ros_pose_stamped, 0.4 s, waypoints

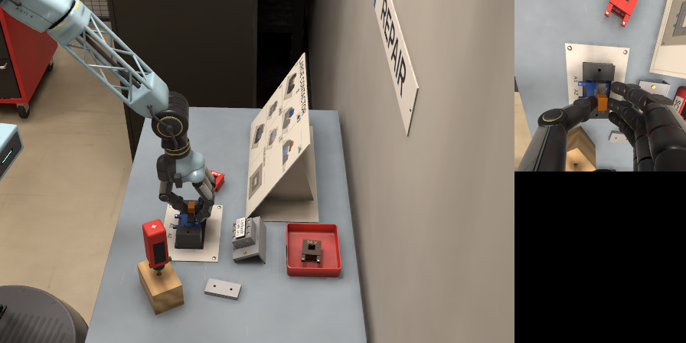R 665 103 97, 9 2 -100, 98 15 9, 11, tips 0 -16 175, 30 27 178, 0 18 176, -30 27 178. Base. Camera 998 -977 1186, -11 75 -66, 99 16 1
pose: {position: {x: 0.6648, y: 0.1029, z: 0.0965}, orientation: {x: 0.652, y: 0.756, z: 0.038, w: 0.028}}
gripper: {position: 0.0110}
thumb: {thumb_x: 0.0000, thumb_y: -0.0158, thumb_z: 0.1753}
index: {index_x: 0.0303, index_y: 0.0269, index_z: 0.1784}
middle: {middle_x: 0.0000, middle_y: 0.0185, middle_z: 0.1764}
ring: {ring_x: -0.0303, ring_y: 0.0273, ring_z: 0.1783}
base: {forward: 0.0000, left: 0.0000, turn_left: 0.000}

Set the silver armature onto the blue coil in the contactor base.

pose: {position: {x: 0.6606, y: 0.1006, z: 0.0860}, orientation: {x: 0.659, y: 0.748, z: 0.061, w: 0.050}}
gripper: {position: 0.0000}
thumb: {thumb_x: 0.0000, thumb_y: -0.0043, thumb_z: 0.1703}
index: {index_x: 0.0303, index_y: 0.0268, index_z: 0.1785}
middle: {middle_x: 0.0000, middle_y: 0.0063, middle_z: 0.1721}
ring: {ring_x: -0.0303, ring_y: 0.0274, ring_z: 0.1785}
